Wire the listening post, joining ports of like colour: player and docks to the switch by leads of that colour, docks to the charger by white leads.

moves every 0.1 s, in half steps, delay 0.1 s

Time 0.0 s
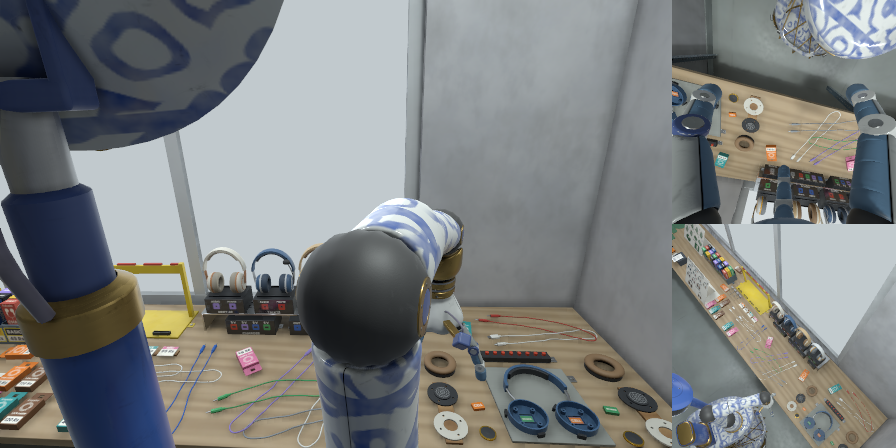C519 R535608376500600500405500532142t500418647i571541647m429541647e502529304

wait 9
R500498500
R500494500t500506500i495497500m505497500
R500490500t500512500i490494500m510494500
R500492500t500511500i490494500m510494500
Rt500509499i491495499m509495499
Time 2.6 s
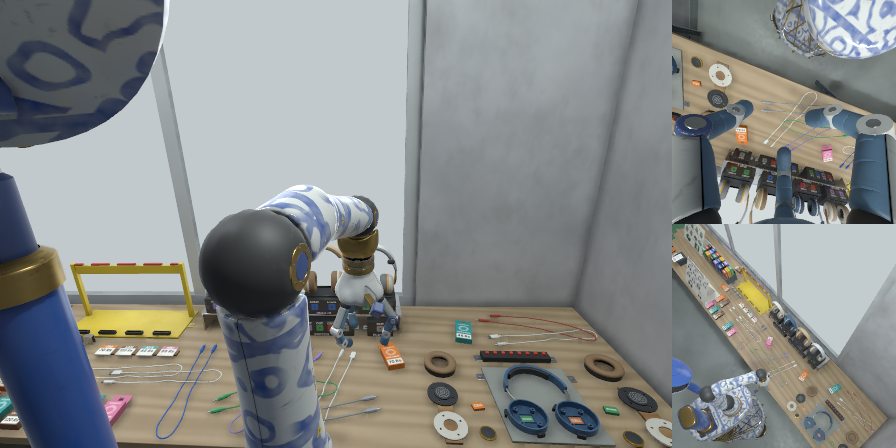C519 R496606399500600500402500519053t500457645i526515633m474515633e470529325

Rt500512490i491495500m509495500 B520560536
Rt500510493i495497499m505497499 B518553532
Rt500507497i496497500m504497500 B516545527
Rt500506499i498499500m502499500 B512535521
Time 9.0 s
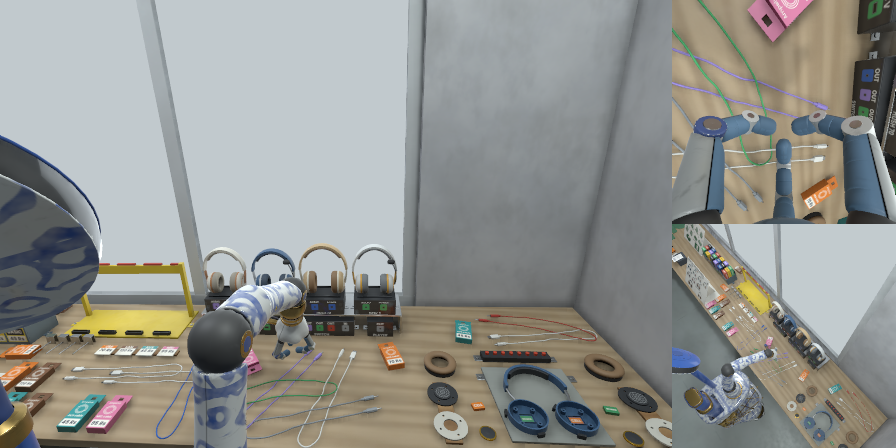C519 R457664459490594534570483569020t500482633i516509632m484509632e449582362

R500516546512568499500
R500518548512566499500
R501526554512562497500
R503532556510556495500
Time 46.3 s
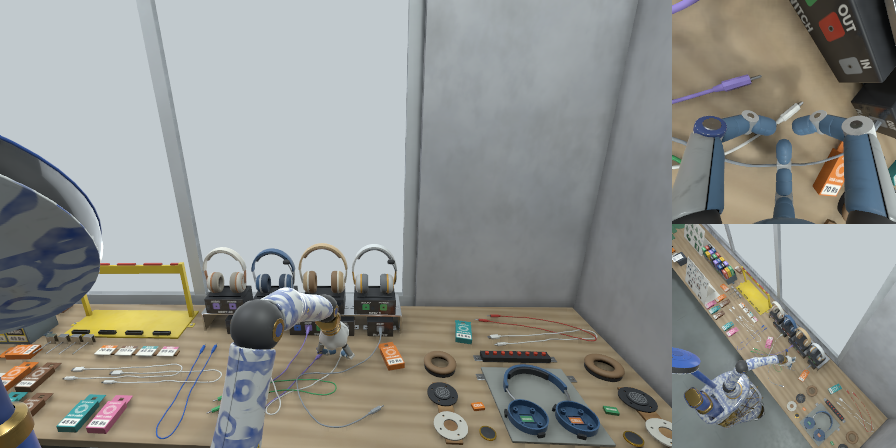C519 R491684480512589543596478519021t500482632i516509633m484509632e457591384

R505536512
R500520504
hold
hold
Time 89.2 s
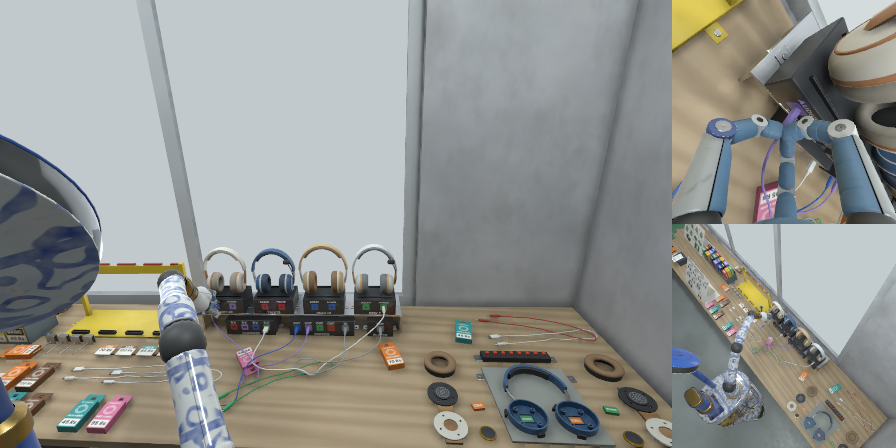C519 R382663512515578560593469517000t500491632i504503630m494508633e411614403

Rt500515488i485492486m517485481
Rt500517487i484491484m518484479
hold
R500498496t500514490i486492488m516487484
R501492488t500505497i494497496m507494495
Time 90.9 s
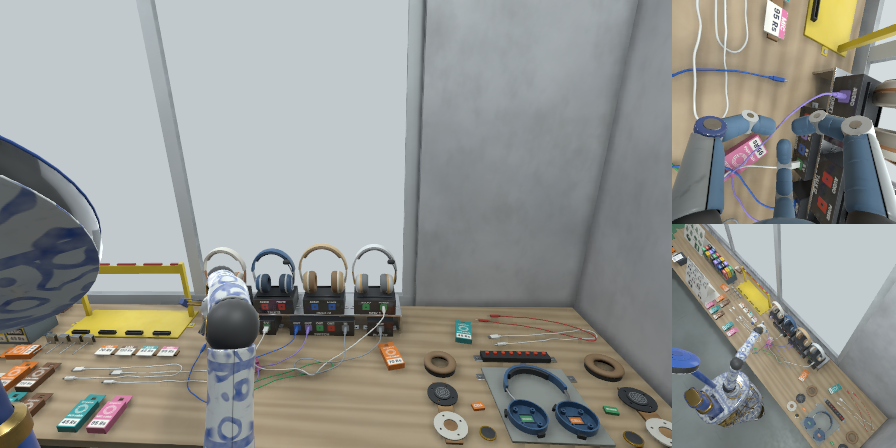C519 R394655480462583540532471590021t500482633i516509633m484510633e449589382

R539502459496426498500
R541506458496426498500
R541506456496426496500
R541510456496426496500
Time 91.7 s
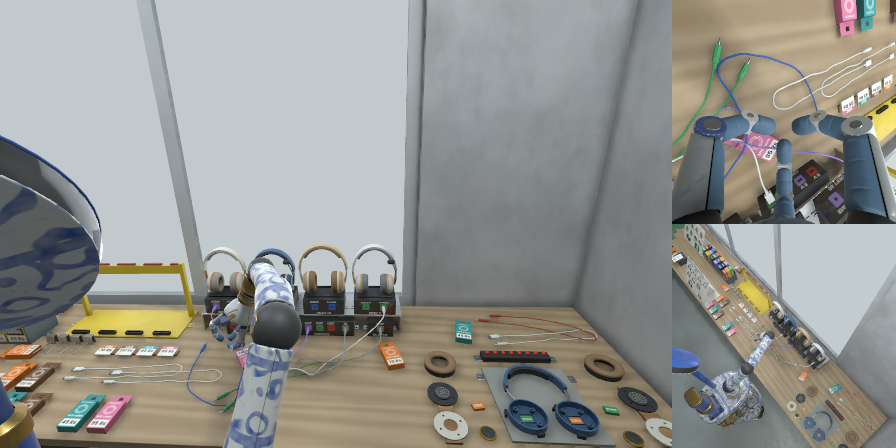C519 R411659458454587485431475568021t500482633i516509633m484510633e466598392

R543536444500428496500
R538544445502436496500
R532550449502448498500e520508500
R521548460500470498500
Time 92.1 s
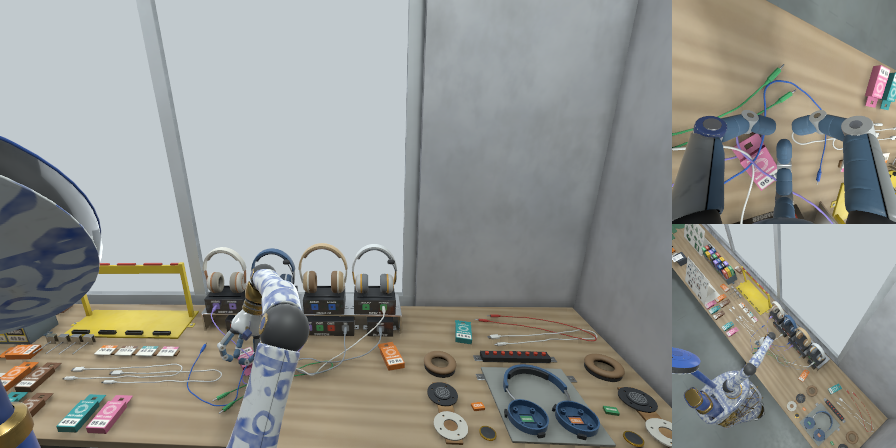C519 R419666448466589469408476532021t500482633i516509633m484510633e468600393

R508542471
R501526486
hold
R500502500500500500500
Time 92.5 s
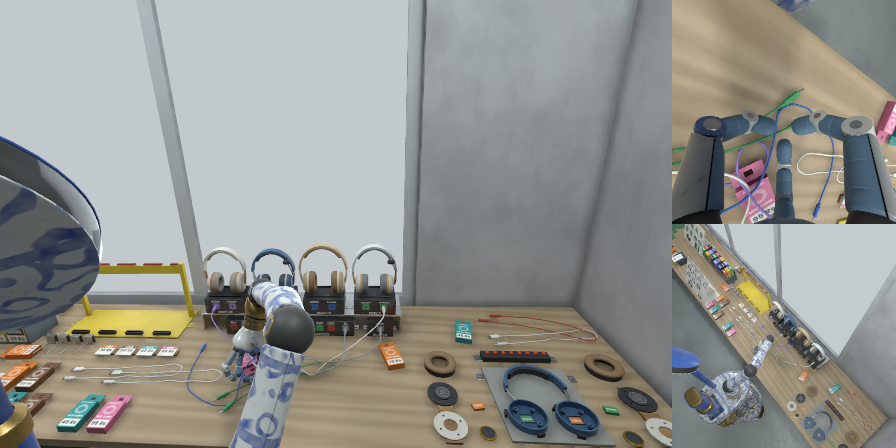C519 R422675441472589464405477520021t500482633i516509633m484510633e471600392

R500500500
R498498500
R482494500
R462490499500502500500
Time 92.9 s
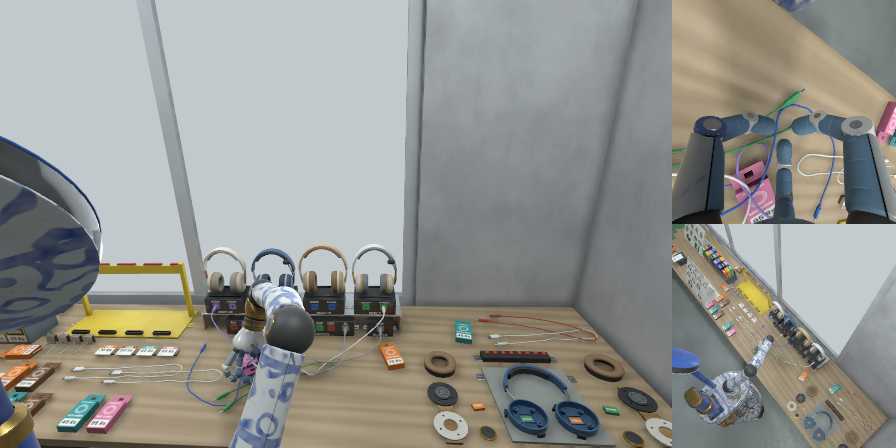C519 R421675441472589464405477520021t500482633i516509633m484510633e471600392

R448494498502522498500
R446502497504546496500
R452504496504564496500
R460504497504574496500
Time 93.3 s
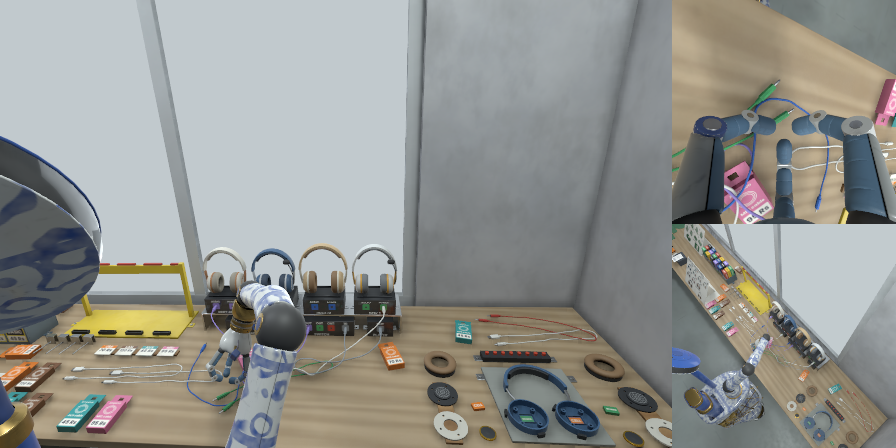C519 R411674441467590472410479539021t500482633i516509633m484510633e467597390

R466504497504576496500
R467504495503576494500
R468504497501576494500
R466504497501576492500
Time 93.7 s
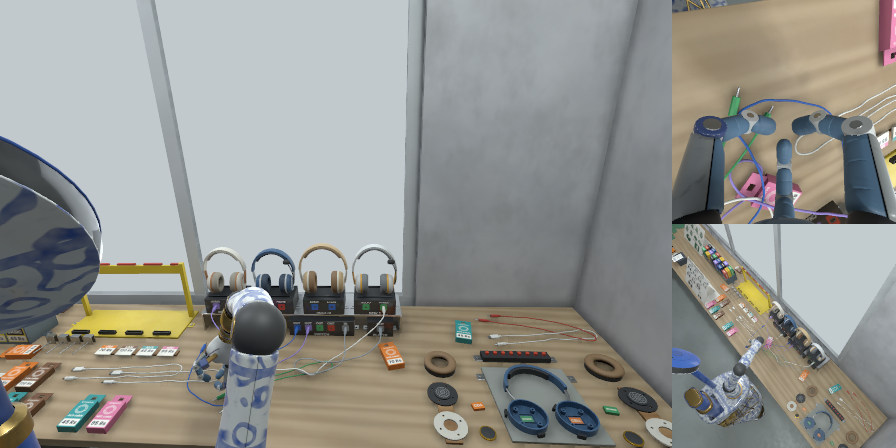C519 R403676441461592494443481580021t500482633i516509633m484510633e460589378

R459508495499576492500
R455514496499574494500
R460536497500550496500
R470556499500522498500
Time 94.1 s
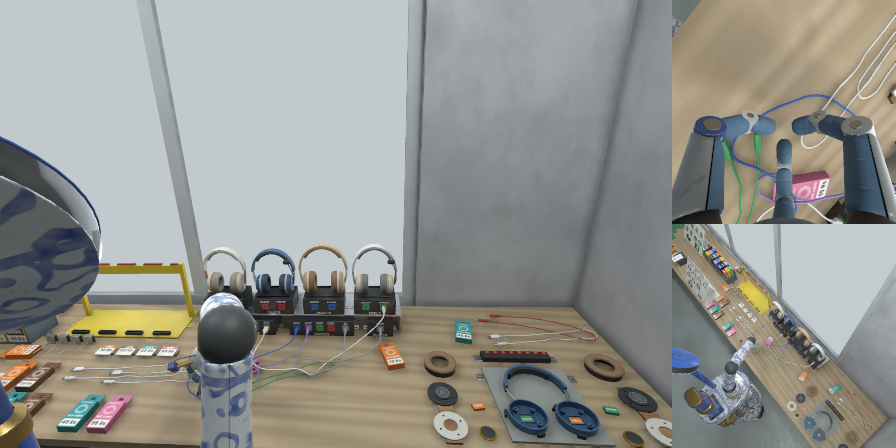C519 R394680441468594514492483598021t500482633i516509633m484510633e448584370

R484560499
R494548499
R500526498
R500508500
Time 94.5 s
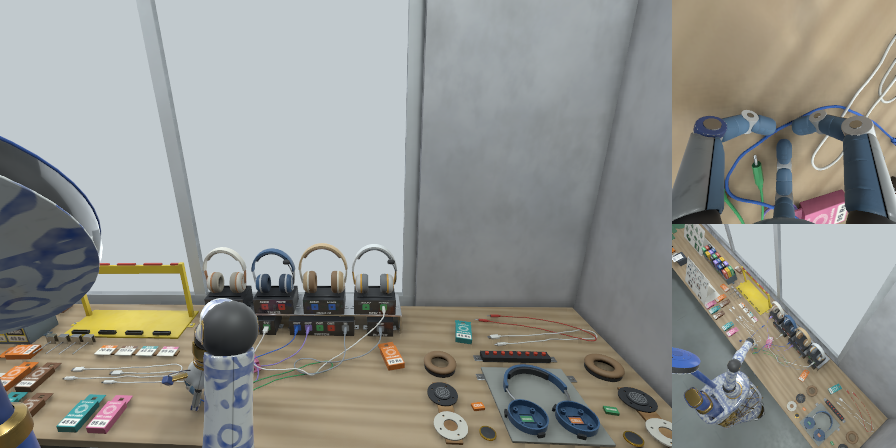C519 R392689441469594514494483598020t500482633i516509633m484509632e448586375

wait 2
Rt500504500i496498500m503497500
hold
Rt500504500i496498500m503497500
Rt500504501i496497500m503498501
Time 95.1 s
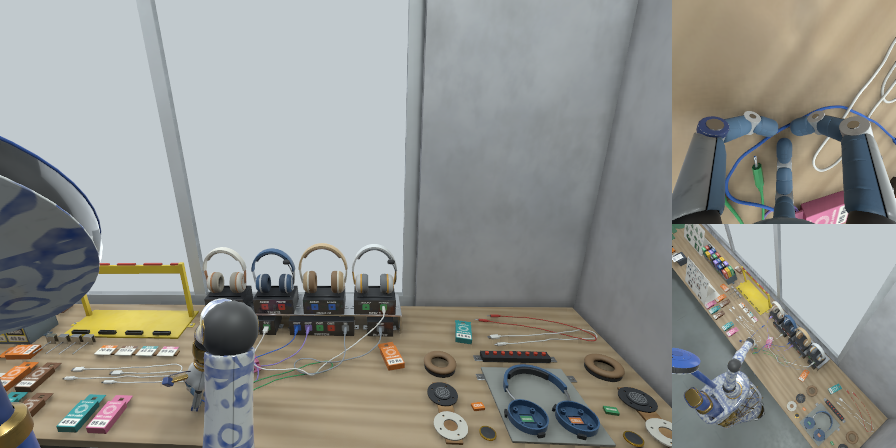C519 R392690441469594515494483598015t500485632i514508633m487508632e448586376

Ri496497500m503498501
Rt500504501i496497500m503498501
Rt500504500i495498500m504498500
Rt500505500i495498500m504497500
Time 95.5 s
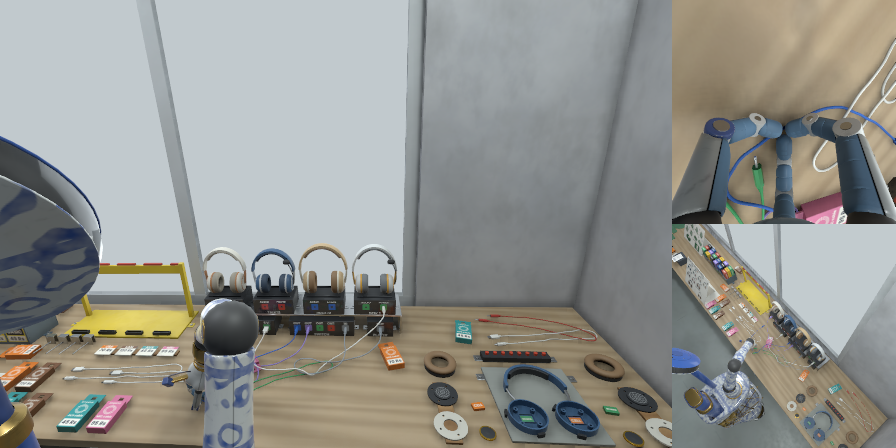C519 R392690441469594515494483598005t500489633i509505633m490506632e448586376

Rt500505500i495498500m504497500
Rt500505500i495497499m504497500
Rt500506500i494496499m505497500
Rt500503498i497498497m502498498
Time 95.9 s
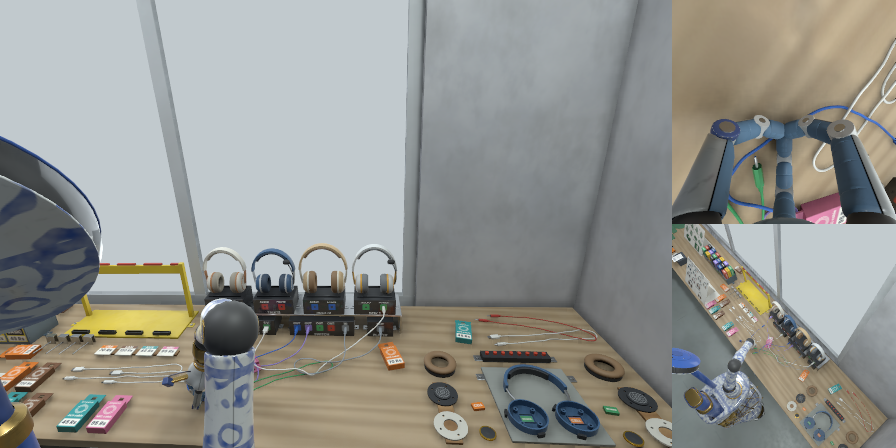C519 R392690441469594515494483598000t500493634i506504634m493504634e448586376

Rt500506496i493495494m506496495
Rt500508494i490494491m509494492
R500496500m509494493
R498480500
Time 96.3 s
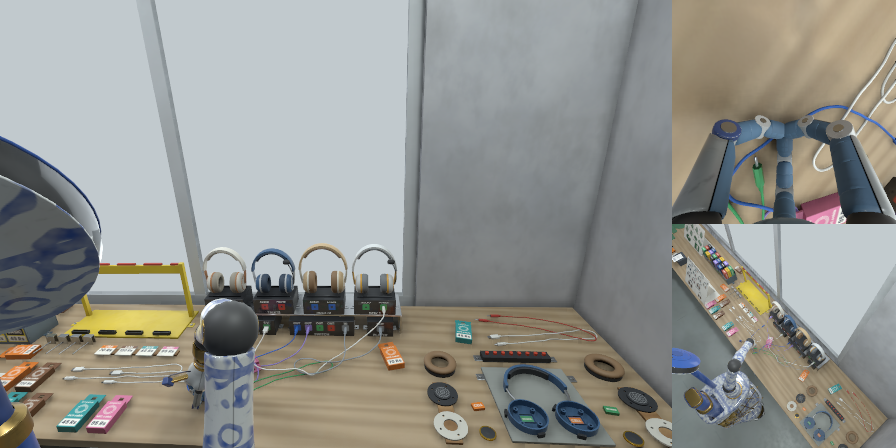C519 R392689441469594515494483598000t500494634i505504634m493505634e448586375

R496460498
R492444495
R483440491500498500500
R471442488500494500500
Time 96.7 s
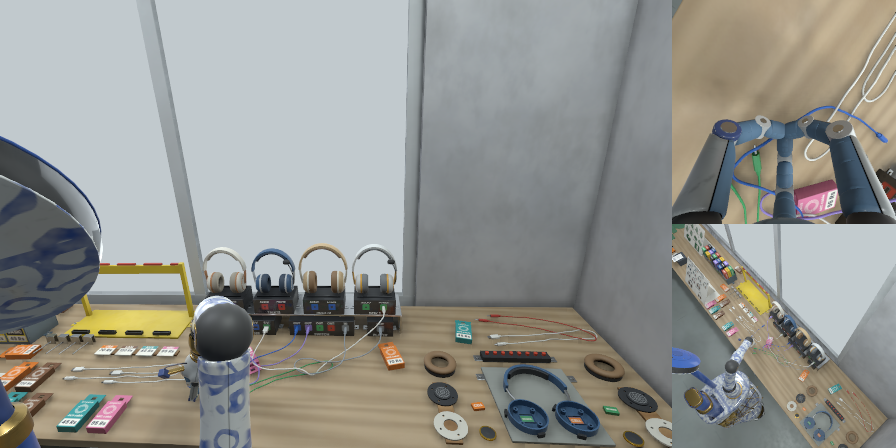C519 R391681440469594515494483598000t500494634i505504635m493505634e447585371

R459456485500488500500
R448476482500482500500e499502512
R444502483498478500500
R448526482498476500500
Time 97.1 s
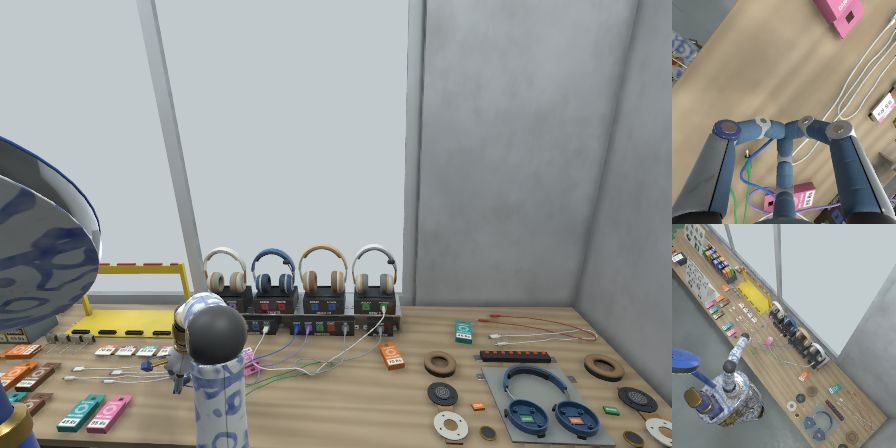C519 R382674437468594512484483597000t500494634i505504635m493505634e445584368

R456544484500478502500
R471554486500482502500
R483554493500488500500
R492548497500494500500
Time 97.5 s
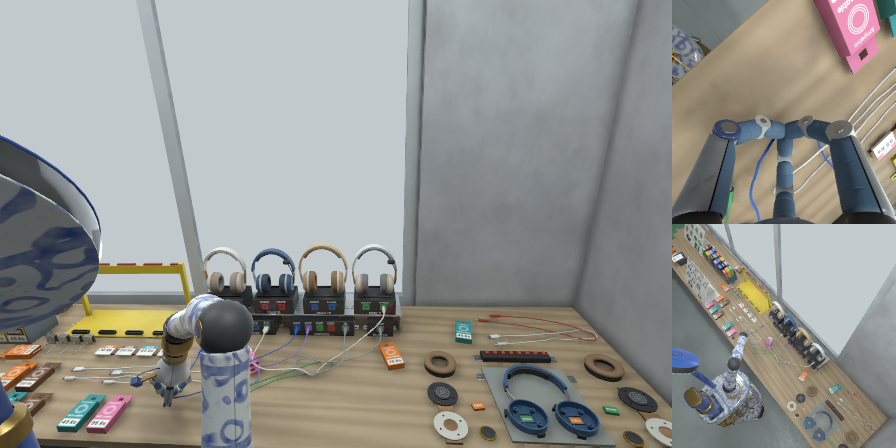C519 R374683434466594506471483594000t500494634i505504635m493505634e445587377

R498532498
R500514498
hold
R500500500
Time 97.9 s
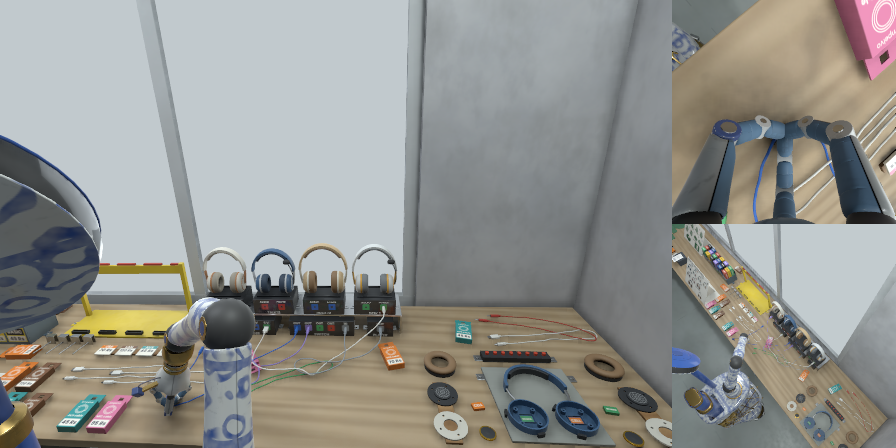C519 R373688433466594506469483594000t500494634i505504635m493505634e445589382

hold
Rt500506495i492494493m508494494
Rt500499497i499498496m502498496
Rt500491498i507503497m494502498
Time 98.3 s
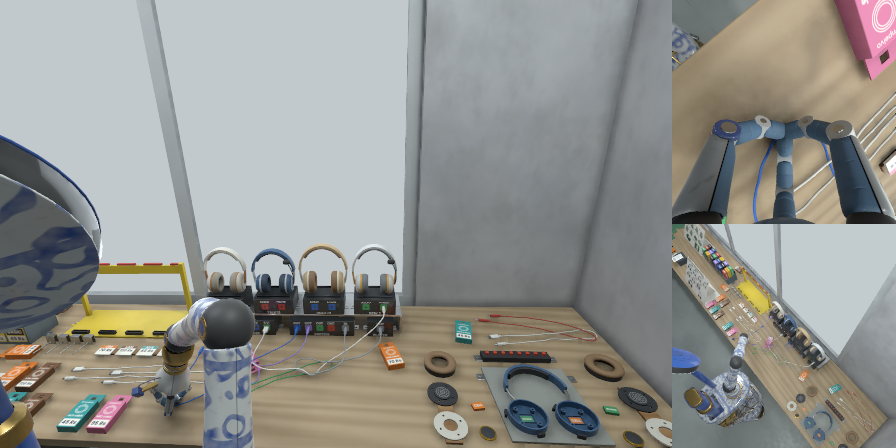C519 R373688433466594506469483594000t500494634i505504635m493505634e445589382

Rt500488500i510505498m491505499
Rt500490500i509505500m491505500
Rt500495500m495503501
hold
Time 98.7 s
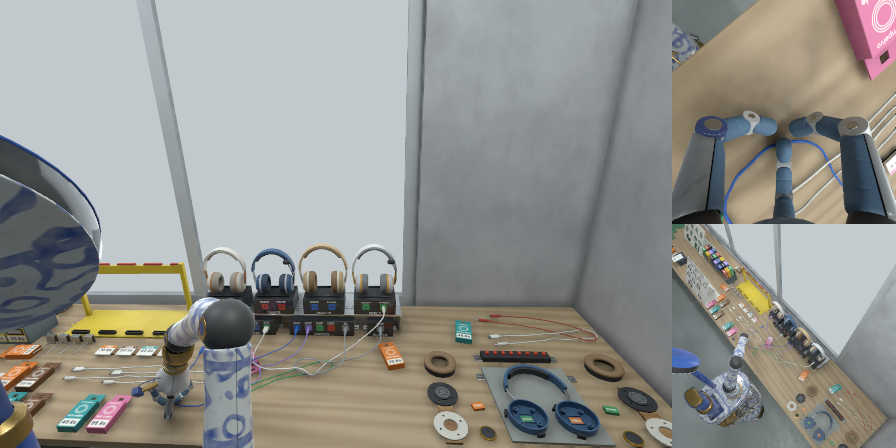C519 R373688433466594506469483594018t500482633i514508632m485509632e445589382

hold
R500498500
hold
R502490500
R508474499
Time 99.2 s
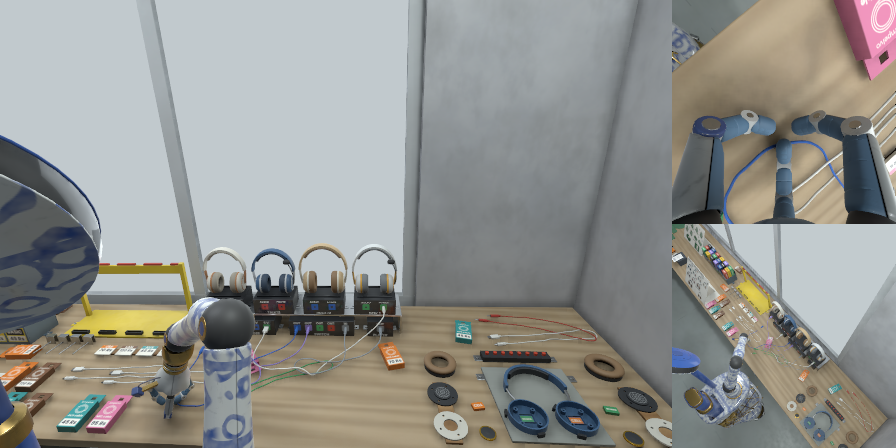C519 R373688433466594506469483594020t500481632i515509633m484509633e445589382

R512460497
R514454497
R514454499
R512462499
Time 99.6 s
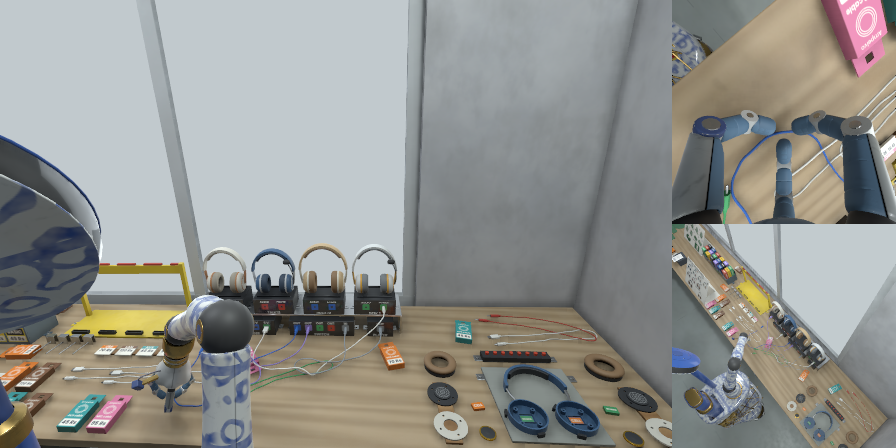C519 R375681433466594506469483594020t500481632i516509633m484509633e446587377

R508476499
hold
hold
R500500500
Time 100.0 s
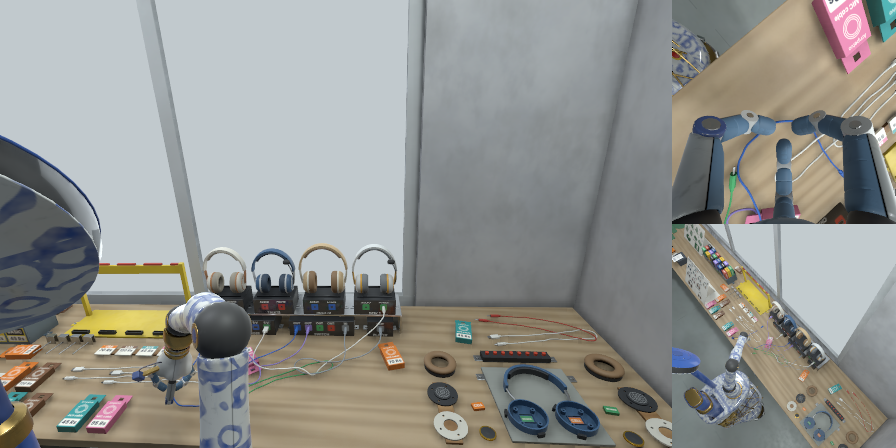C519 R377676433467594506469483594020t500481632i516509633m484509633e446585373

hold
R504490502500498500500
R510472503500494502500
R529458508500484504500
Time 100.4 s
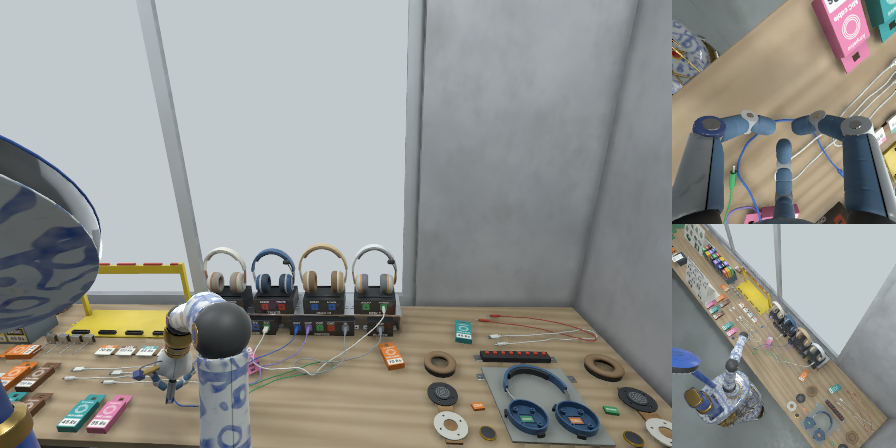C519 R377675433466594506468483593020t500481632i516509633m484509633e446585373

R557454513500466504500
R578464520501448506500
R586478523501438508500
R588488523499432508500
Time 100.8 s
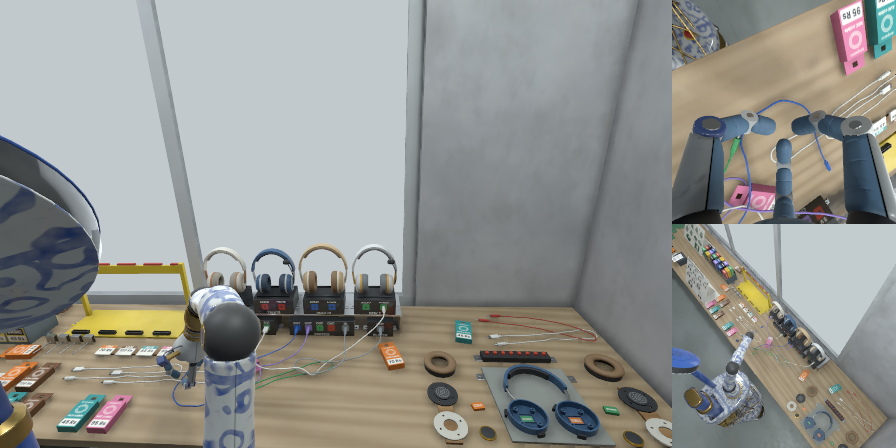C519 R389666435463593496445481581020t500481632i516509633m484509633e451585371

R586496523497432506500e563538563
R586504523497432506500e564546569
R590512525497432506500
R586520521496440504500
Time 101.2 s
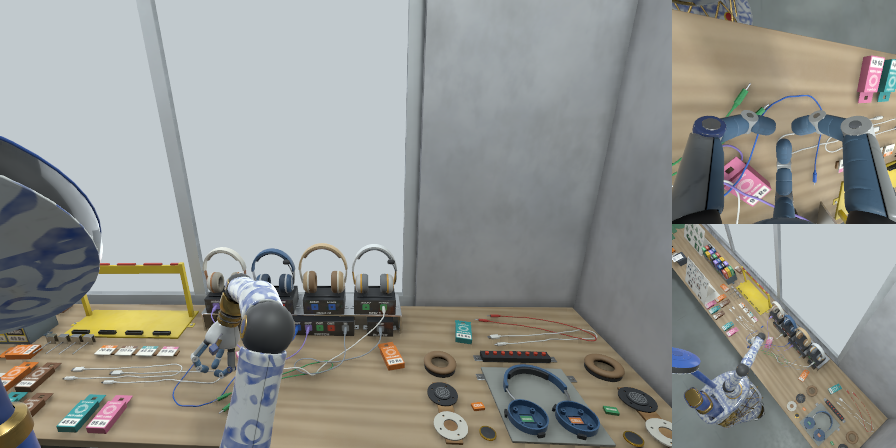C519 R407665440464590477414478547020t500481632i516509633m484509633e463591382

R578532518496454502500
R557540509496470500500
R530544499498484498500
R509536493
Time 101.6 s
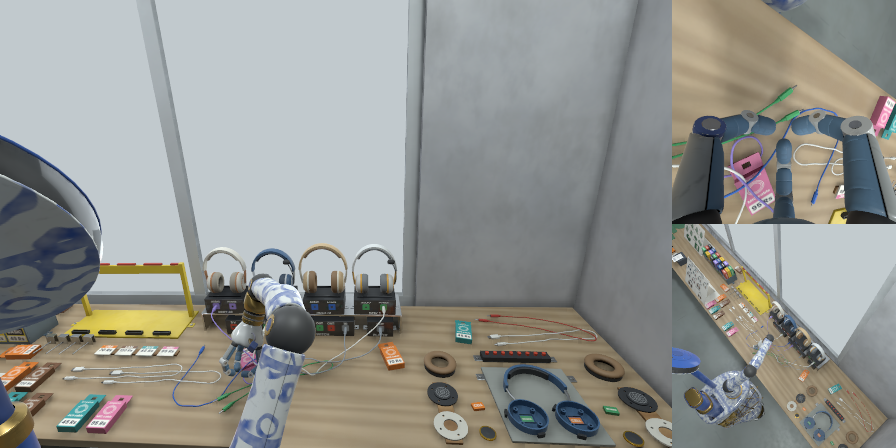C519 R422672442470589465405476520020t500481632i516509633m484509633e471600391

R501518494
hold
hold
R489518487500510500500
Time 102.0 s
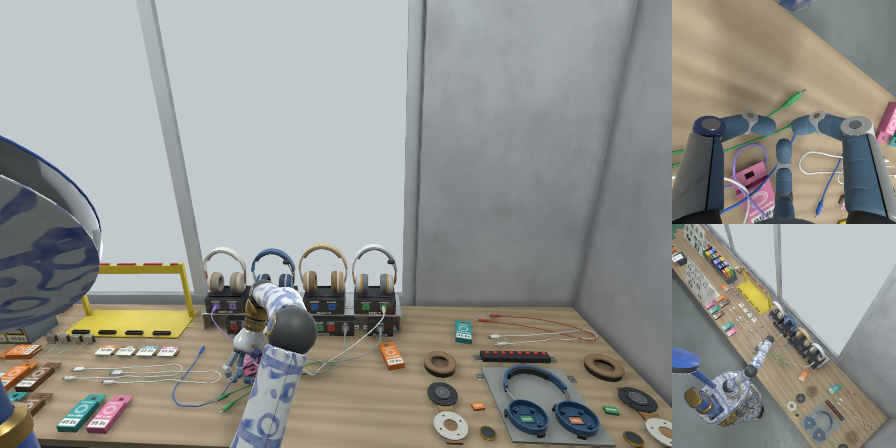C519 R422675441471589465405477519020t500481632i516509633m484509633e472601392

R478540476500520500500
R473552468500526500500
R475554470500524500500
R482548479500514500500
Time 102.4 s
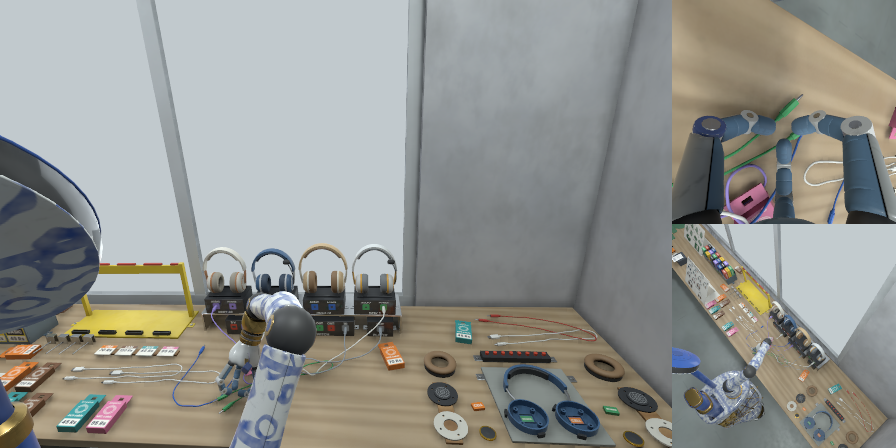C519 R418684437467589469408477532020t500481632i516509633m484509633e472599390

R489538489
R496520496
R500510496
hold
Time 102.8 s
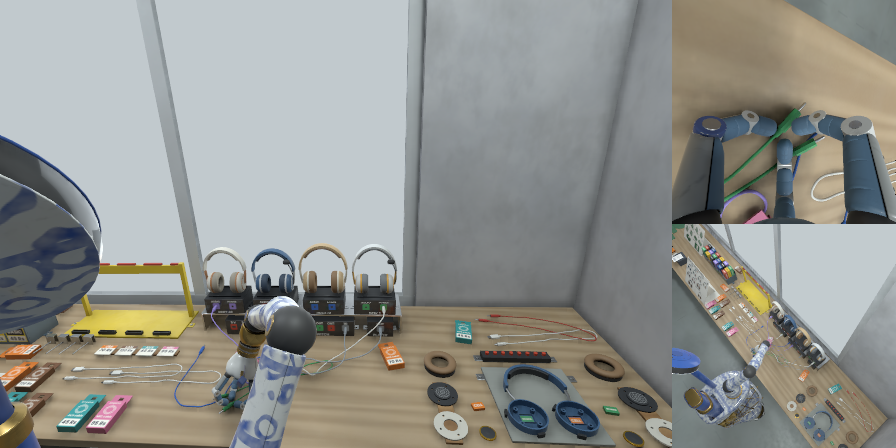C519 R416689435466589471410477536019t500482631i516509633m485509632e472599390

Rt500499502m498499501
R498508498t500501502i498499500m500498501
Rt500504501i496498500m502497501
hold
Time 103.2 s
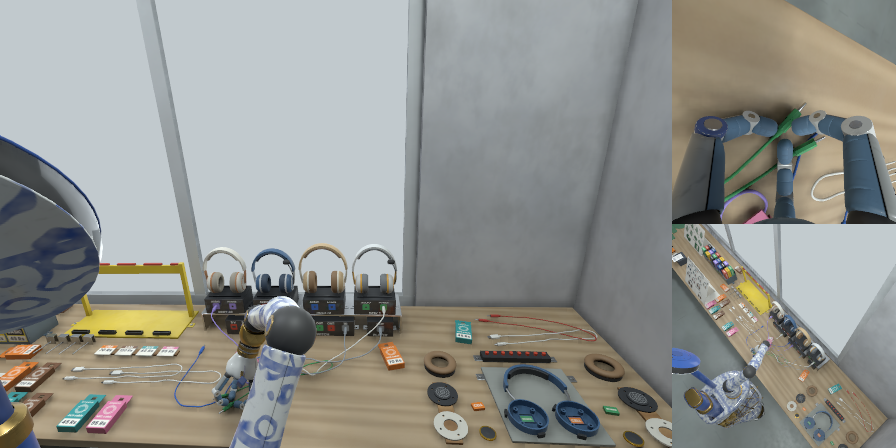C519 R416689435466589471410477536018t500484632i516509633m485510632e472598389

Rt500504501i495497500m503497501
Rt500499500m503497500
Rm504497500
Ri495497500
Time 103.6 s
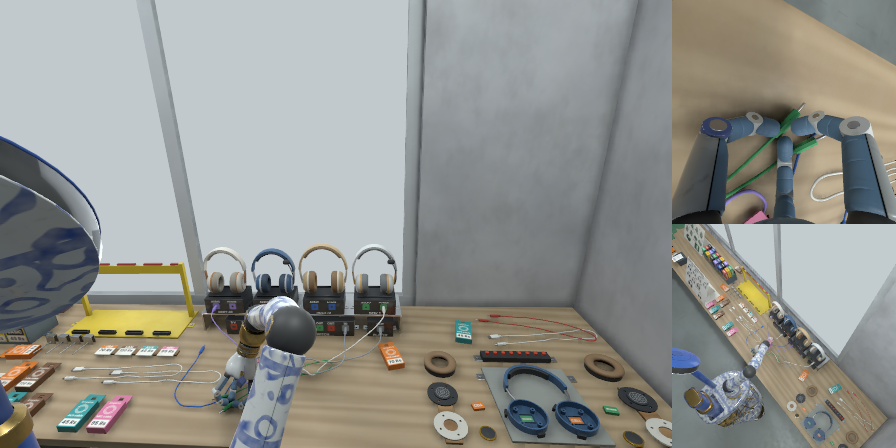C519 R416689435466589471410477536014t500486632i515508633m488508632e472599389

hold
hold
hold
hold
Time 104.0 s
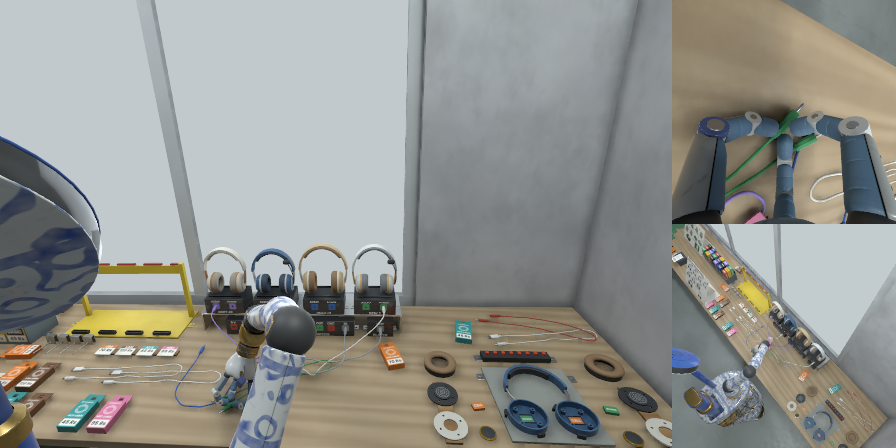C519 R415689435466589470410477536012t500485632i514508632m491506632e472599390

hold
Rt500502499i497498498m502498498
Rt500504498i493496496m505496496
R502508500t500505498m506495496
R502500500500500500500t500504498i493496497m505496496
R500492500t500505497i495497498m506495495
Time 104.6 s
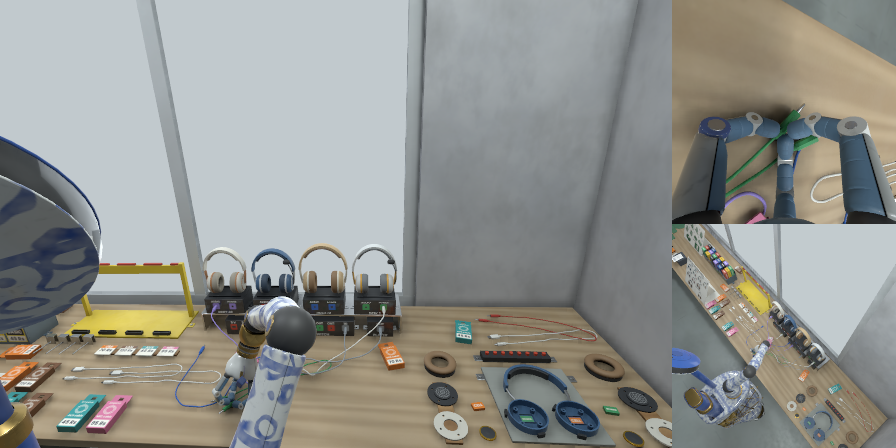C519 R416689435466589470410477536007t500486631i510505629m493506631e472599390

R500484500t500506497i495498499m507494495
R500478500t500505498i497499500m506495496
R502474500t500503498i499500500m504495497
R500470500t500504499i498500500m505495497
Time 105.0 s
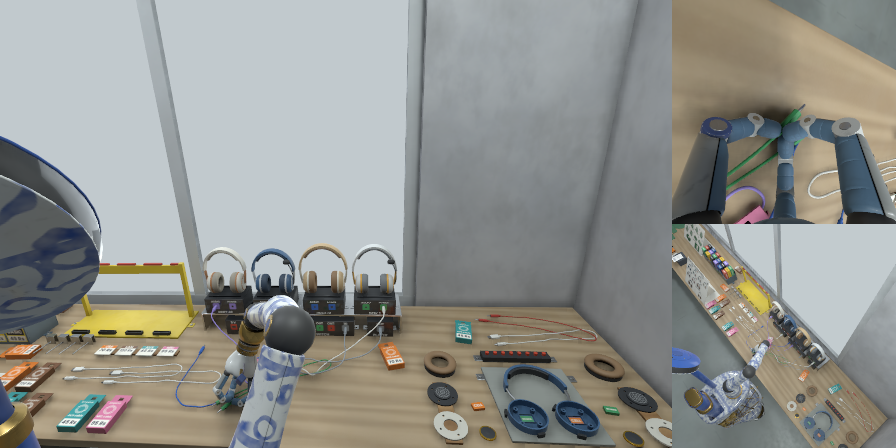C519 R416687435466589470410477536003t500488631i507503629m494506631e471598388

R500468500t500503499i499500500
R500468502t500502500i499501501m504496498
R502476500t500502499
Ri499500500
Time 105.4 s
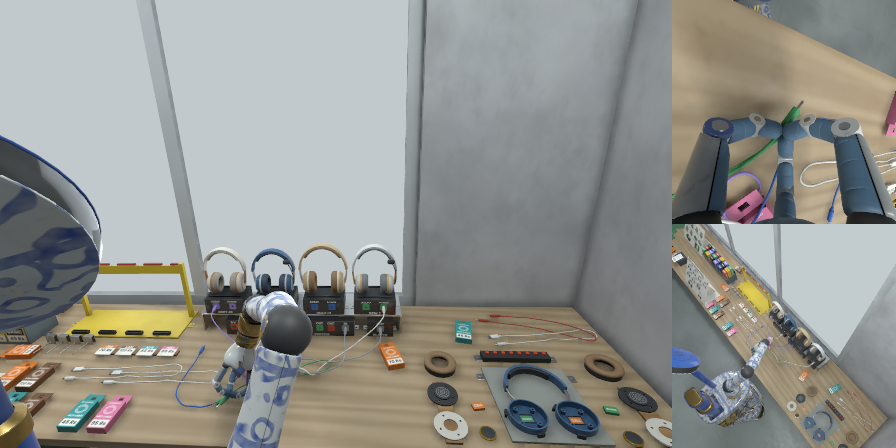C519 R416680435466589470409477536002t500489632i507503630m494506633e470596386

Rt500503498i498500499m505495496
hold
hold
R508480503500506500500t500503499i498500500m504496497
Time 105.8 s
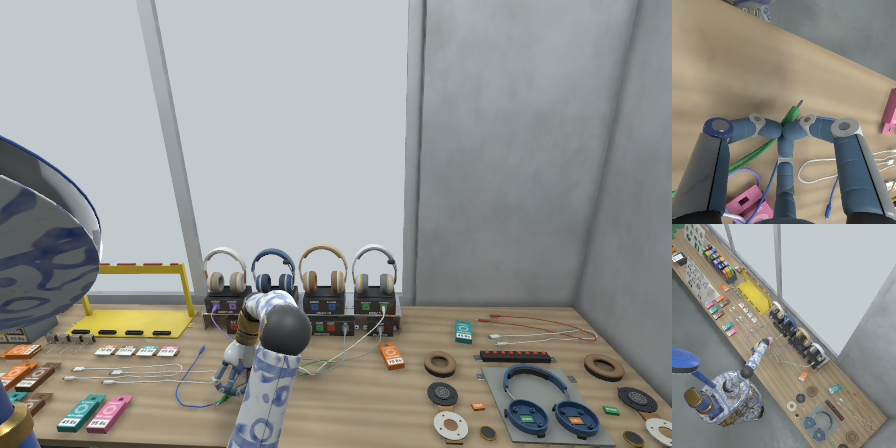C519 R416679434466589470409477536002t500489632i507503630m494506633e470595385

R519460510498516502500m504495496
R543456529498536502500e514490473
R562466547496556504500
R569478552497568506500
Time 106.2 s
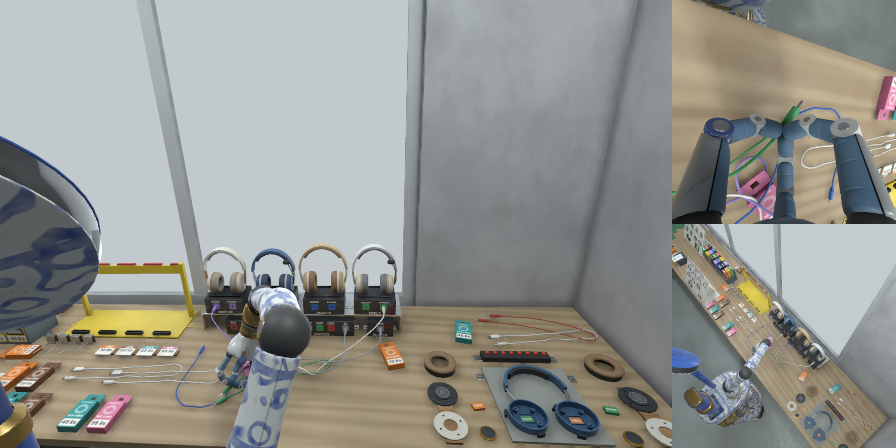C519 R420673437462589474415477547002t500489632i507503631m494506633e471593381

R564488551499572506500t500504498i498499499m506495496
R560494547499572506500i497499498m506495495
R558496545501574506500t500505497i496499498m507494494
R554498542501572506500
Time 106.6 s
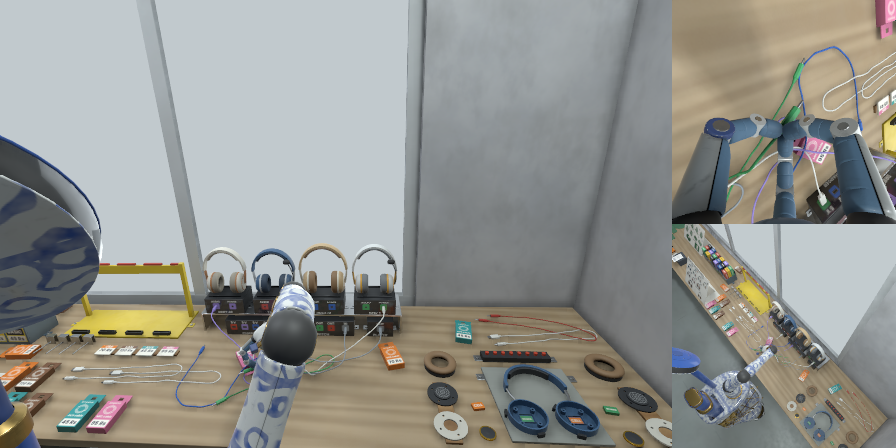C519 R433670449450586495450475583002t500489633i507503631m494505633e474592375

R550498540502572506500
R550500540502572506500i496499498m508494494
R549502538502574506500
R547504538504572504500
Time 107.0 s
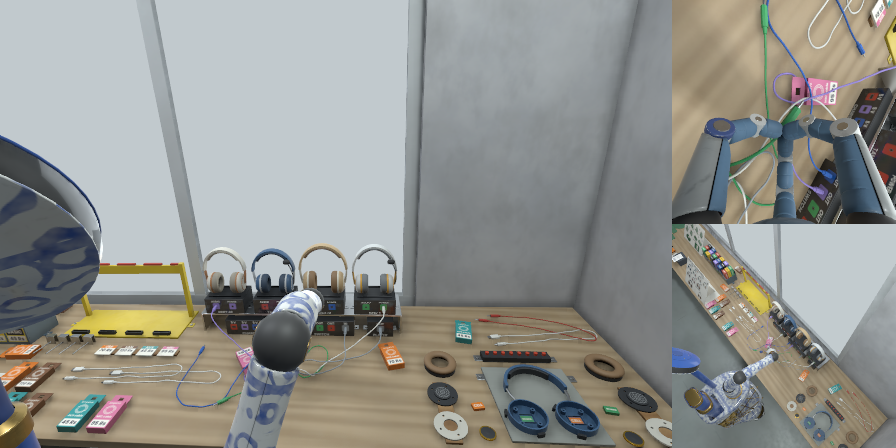C519 R444669458450584523499473596001t500490633i507503631m494505633e471588369

R545506538506572503500
R546508540506574503500
R548512542506574503500
R548516544506572501500
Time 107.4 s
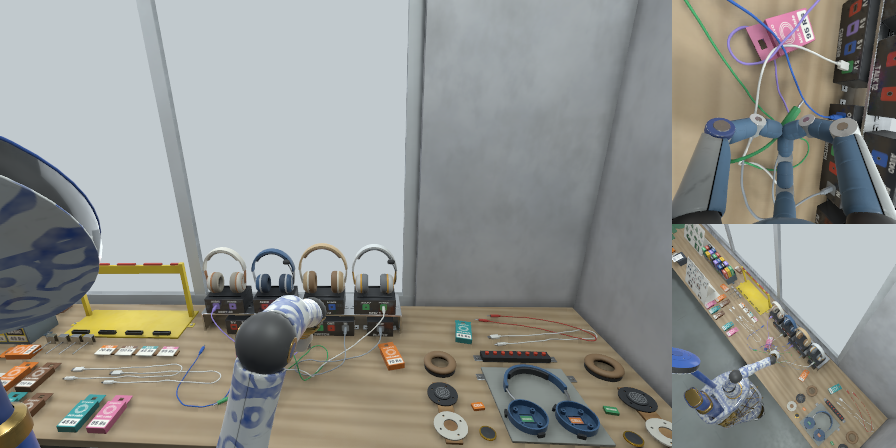C519 R454671467466581548549471582001t500489633i507503631m494505634e465585365

R548524546504572500500
R546530550506570498500
R545534556506568496500e457512558
R537530563506556496500e450518568
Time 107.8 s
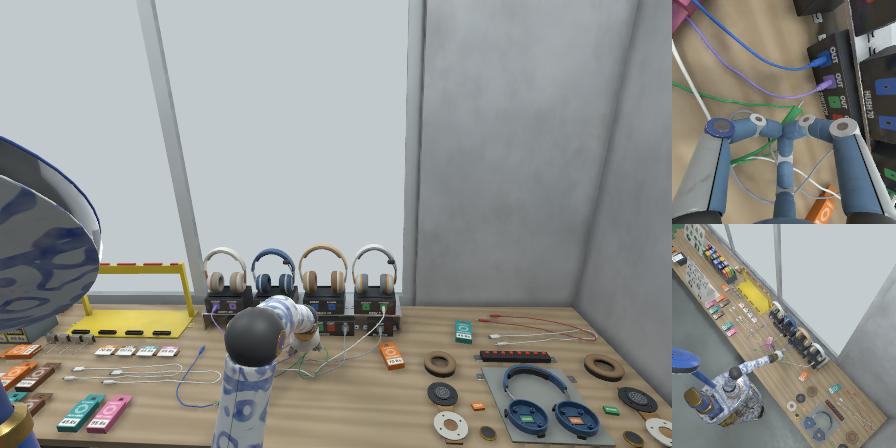C519 R466675477494579562583470546001t500489633i507503631m494505634e460586370

R528526566506542496500e444524573
R517520559504524496500e457524562
R510512545e478522544
R504506528e492514525
